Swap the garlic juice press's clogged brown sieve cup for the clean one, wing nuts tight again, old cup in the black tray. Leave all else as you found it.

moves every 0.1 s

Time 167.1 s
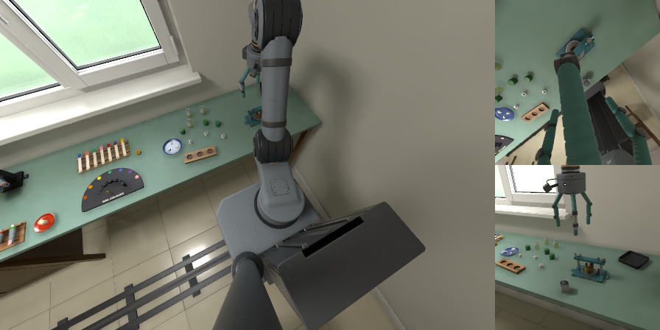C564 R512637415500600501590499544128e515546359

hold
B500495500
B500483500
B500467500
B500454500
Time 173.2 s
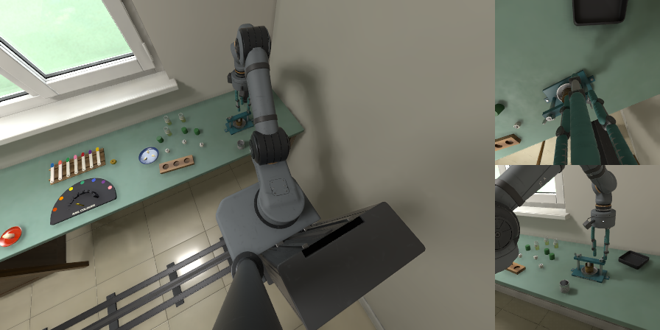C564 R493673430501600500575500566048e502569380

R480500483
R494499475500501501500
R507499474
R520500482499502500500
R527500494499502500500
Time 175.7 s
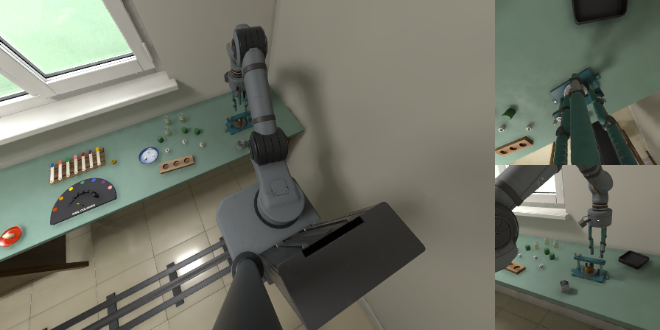C564 R489672428500600500581500558048e501568379

R503499475500502500500
R515499478
R525500490
R528500504499501500500
R521500518500502500500
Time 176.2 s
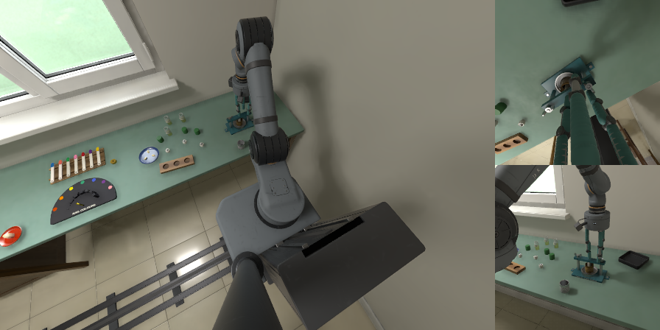C564 R497672421500600500583500556047e505562376

R510500525
R494501525500501500500
R482501520
R475500507500501500500
R474499494
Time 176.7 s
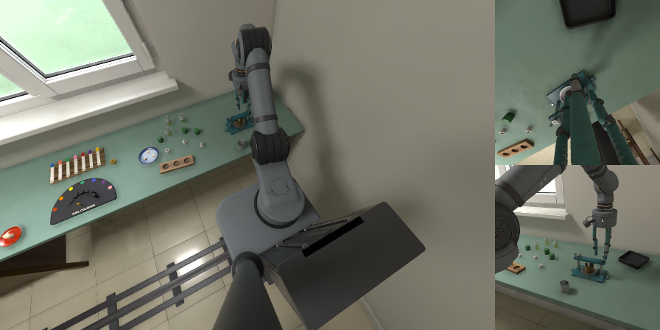C564 R493672431500600499584500554048e503570380

R482499482501501500500
R493499475
R509500477500502500500
R519500484
R522500495
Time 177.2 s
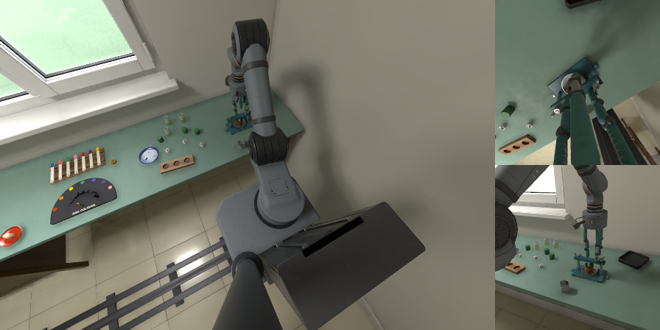C564 R492672421500600501585500552048e502562375

R519500503
R513500507499501500500
R508500508
R505500504
R506501498
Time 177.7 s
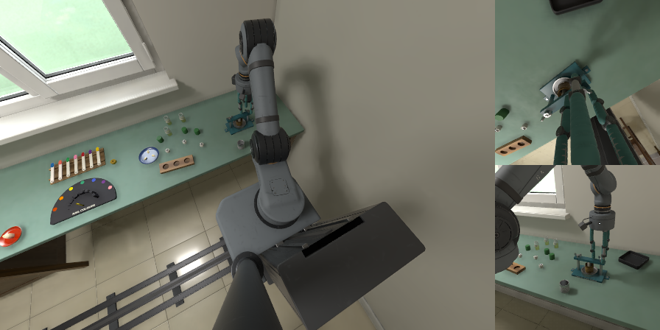C564 R499672423500600499586500552048e506563377

R506500496
R506500496
hold
hold
R500500500
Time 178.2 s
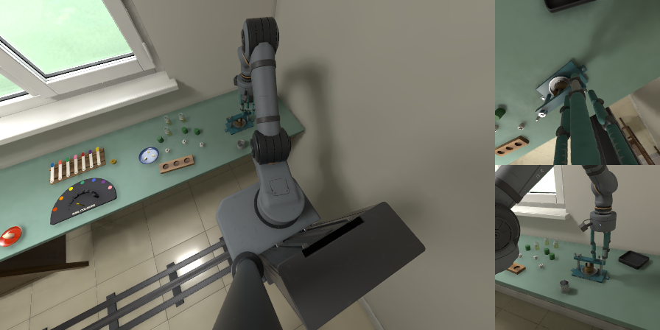C564 R501672422500600500586500552048e508562376

R500500500500500500460
R500500500500500500460
R500500500500500500460
R500500500500500500460
hold
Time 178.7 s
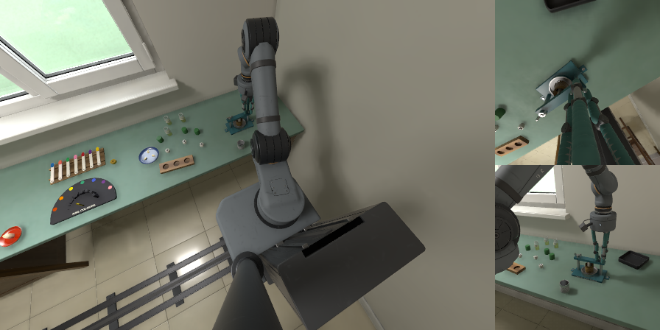C564 R501672422500600500586500552020e508562376

hold
hold
hold
hold
hold
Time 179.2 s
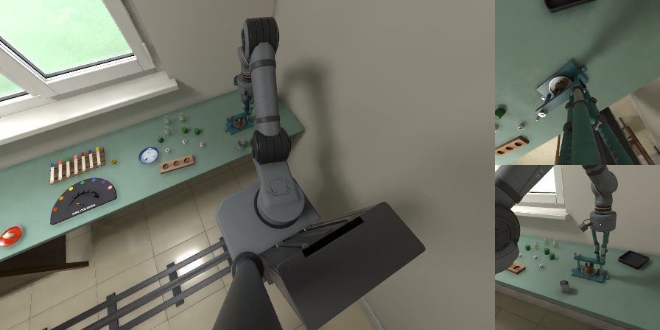C564 R501672422500600500586500552016e508562376

hold
R500498500
hold
hold
hold
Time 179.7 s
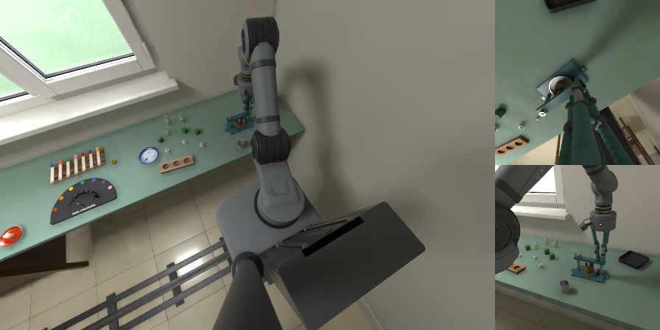C564 R501672422500600500586500552016e508562376

R500494500
R502488500
R513490497
R525497495
R534512494
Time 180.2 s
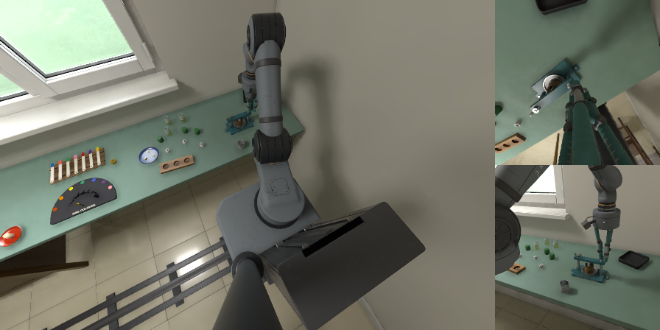C564 R508669420500600500586500552016e511559374

R537527493
R531539494
R523544496
R512540497
R505532498
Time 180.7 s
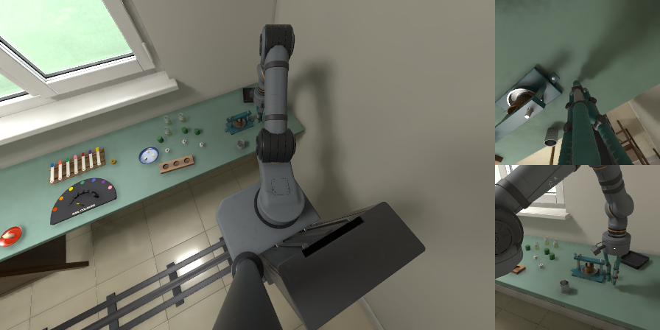C564 R521689418500600499586501552016e520568381

R501520499
R500512500
R500507500
R500504500
R500502500
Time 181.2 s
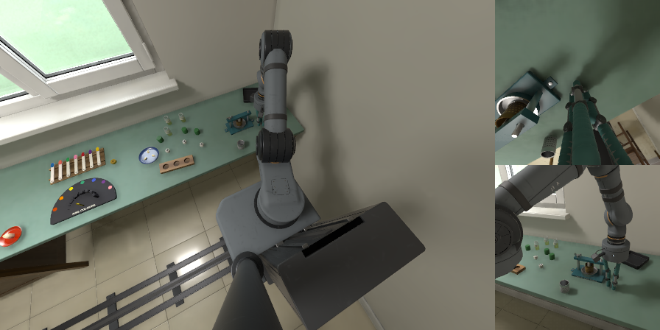C564 R521695418500600500586500552016e520573384

hold
R500502500500500500500
hold
hold
R500500500
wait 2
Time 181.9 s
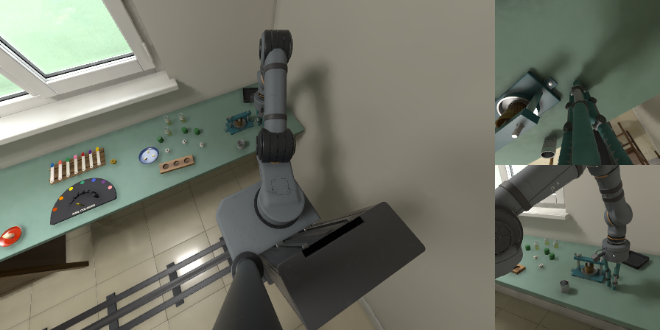C564 R521694418500600500586500552016e520573384

hold
R500500500500500500516
hold
hold
hold
hold
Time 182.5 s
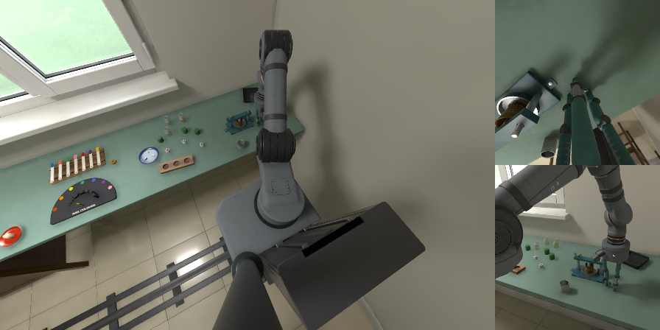C564 R521694418500600500586500552032e520573384

hold
hold
R500498500
R500496500
R500491499
R500487499500500500516
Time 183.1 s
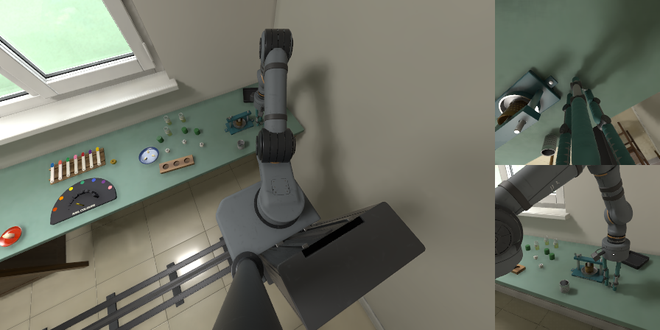C564 R521693418500600500586500552032e520571383

R498479500500498500500
R496471500500494500500
R488463498500490500500
R479458494499487500500
R468460492499486500500
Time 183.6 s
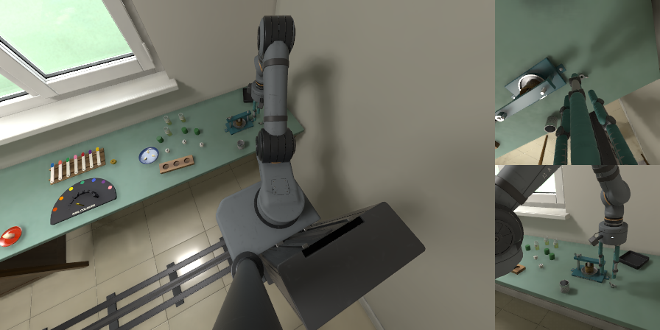C564 R516676417500600500578500563048e517560375

R461467490500486500500
R454476489500486500500
R450484488499486500500
R449492488499486500500
R449498488499486500500
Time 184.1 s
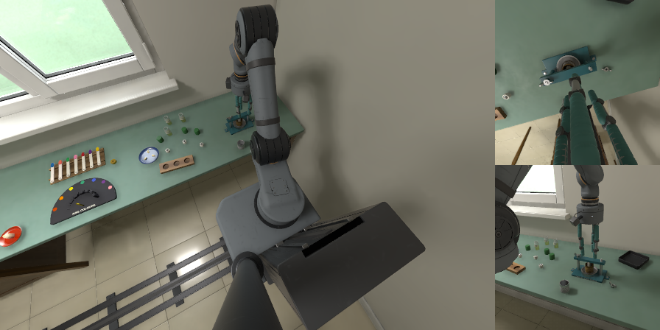C564 R492664411500600500559500581048e503553366

R457505489500488500500
R468511492500490500500
R483514496
R494514499500498501500
R500512500
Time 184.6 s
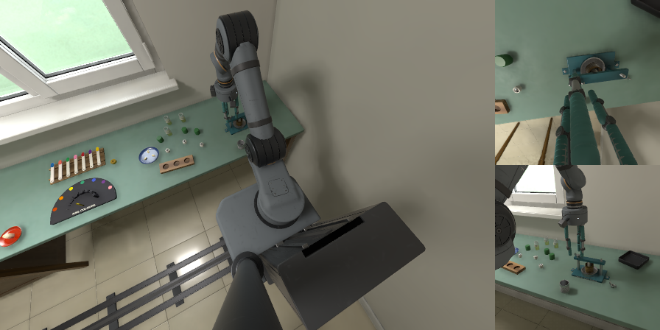C564 R477669407500600500547500589048e493556367

R501510500
R500507500
R500505500
hold
hold
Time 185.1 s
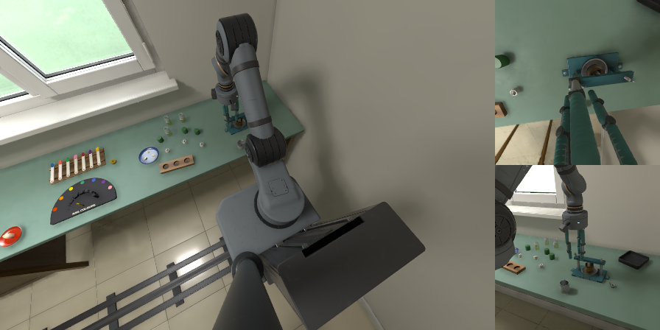C564 R477673408500600500546500589048e493558368

hold
R497500497
R495501493
R494500488500499500500
R495499484500498500500
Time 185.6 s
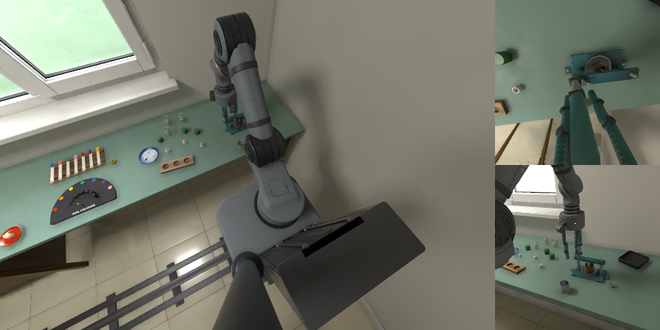C564 R475673404500600500546500589048e492557367

R503499480500498500500
R513500478499498500500
R523500483498498500500
R527499499499498500500
R523501515499498500500
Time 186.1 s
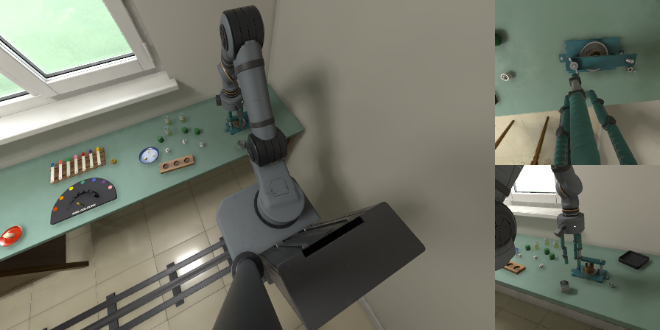C564 R484672399499600500542500591048e496553364

R513501524499497500500
R499500525
R487500522500498499500
R477500512501498499500
R473500500501498500500
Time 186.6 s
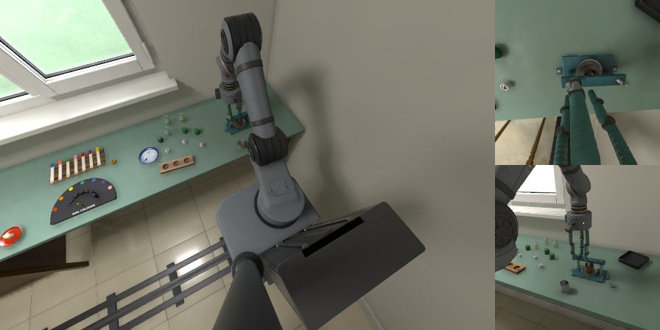C564 R480673409500600500538500592047e496558369

R478500486501498500500
R488500476500497500500
R502500474
R515499478500498501500
R524499490500498500500
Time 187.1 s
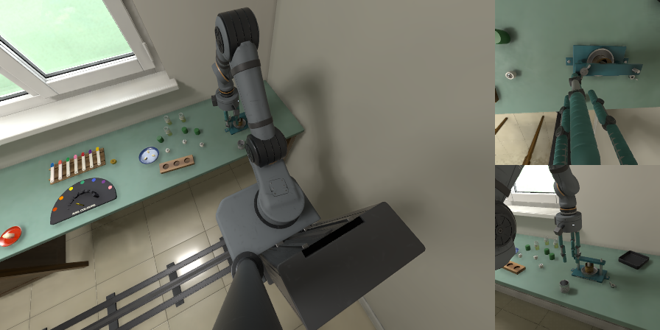C564 R478672399500600501535499594048e494554364

R527500502499498500500
R521501515499498500500
R512501524499498500500
R498500526500498500500
R485500522501498500500
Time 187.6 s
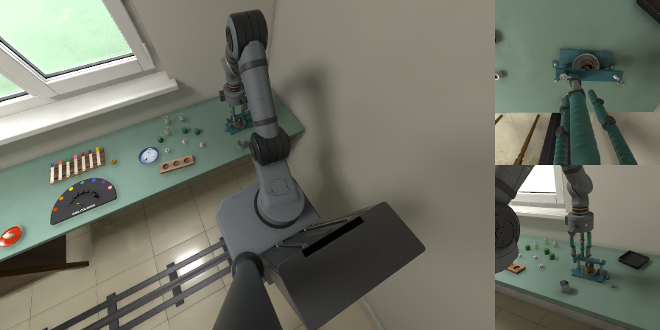C564 R486672406500600499531501595048e499556368

R477500511501497500500
R474500498
R480500485500498500500
R489499475500498500500
R503499474500497500500
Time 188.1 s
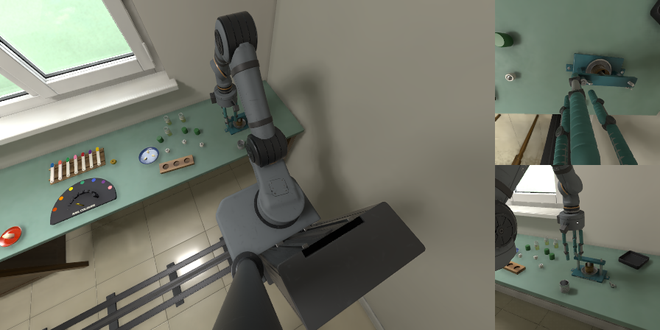C564 R476672403500600500527500596048e493556366

R516499479
R525500491499498500500
R527500503499498500500
R520500516500498500500
R510500524500498500500
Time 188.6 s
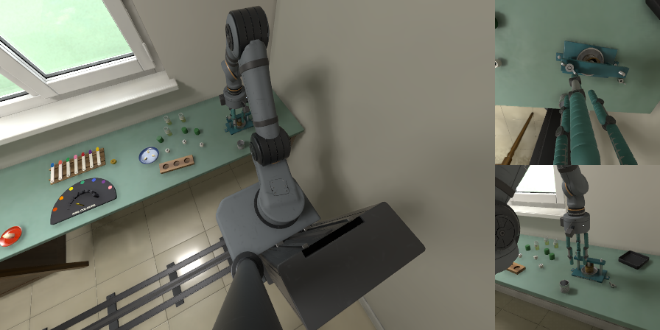C564 R487672403500600500522500597048e499554366

R496501526500498500500
R484501522500498500500
R476500509500498500500
R474500496501498500500
R481500484501497500500
